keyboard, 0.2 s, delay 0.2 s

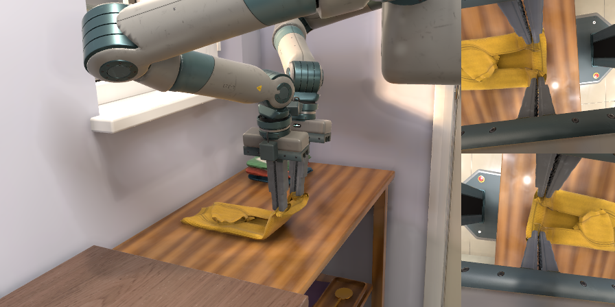R 132 415 1139, -9 99 -10, -87 -3 50, 4. L 85 415 1056, 5 99 14, 88 3 -48, 3. Base. Camera 1285, -1 27 96, 100 5 0

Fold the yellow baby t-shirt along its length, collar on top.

R> a1 x1
